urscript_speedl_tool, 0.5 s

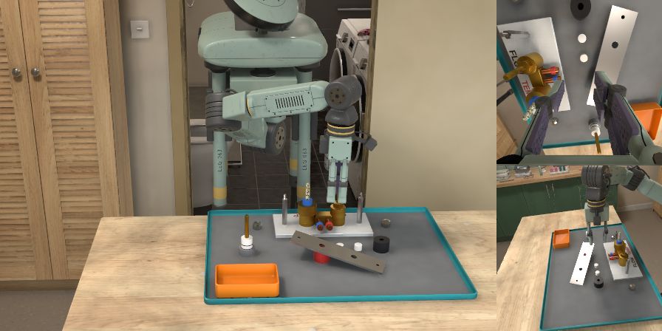R 210 723 1584, -2 100 -1, -10 -1 -99, 42. Base. Camera 879, 0 38 92, 100 0 0

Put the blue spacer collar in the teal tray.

speedl(in_tool([-0.123, -0.167, -0.001, -0.01, 0.04, -0.23]), a=5)
rq_move(166)
set_base([0.000, 0.000, 0.000])
